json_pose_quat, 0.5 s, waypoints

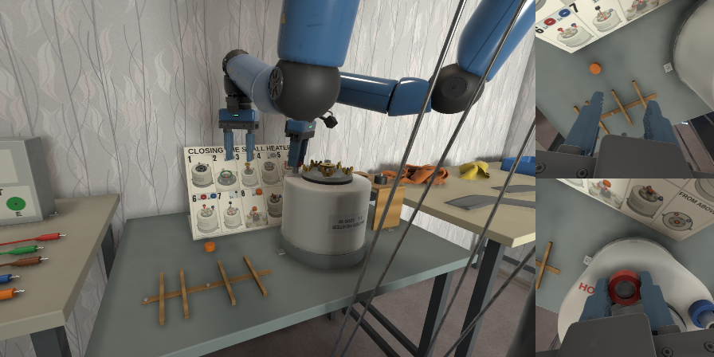R 471 50 245, 10 7 -99, 59 -81 0, 34. L 472 223 270, 1 -1 -100, -59 -81 0, 47. Base. Camera -169 406 394, 89 -37 -27, -38 -93 2
{"right": {"position": [0.471, 0.050, 0.245], "rotation": [0.018, -0.949, -0.310, -0.058], "gripper": 0.034}, "left": {"position": [0.472, 0.223, 0.270], "rotation": [0.001, 0.951, -0.310, 0.005], "gripper": 0.047}, "base": [0.000, 0.000, 0.000]}

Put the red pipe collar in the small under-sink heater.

{"right": {"position": [0.470, 0.050, 0.233], "rotation": [0.018, -0.949, -0.311, -0.057], "gripper": 0.025}}
